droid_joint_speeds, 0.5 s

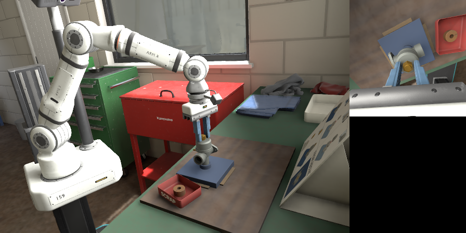R joints -44 29 87 0 64 -138, 476 401 971, 1 0 -100, 4 -100 0, 26. Torso joints 420. Base. Camera 1110 -85 1348, -80 49 -35, 56 82 -12

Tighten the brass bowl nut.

[0.00, 0.00, 0.00, 0.00, 0.01, 0.11, 1.00, 0.000, 0.000, 0.000, 0.000]
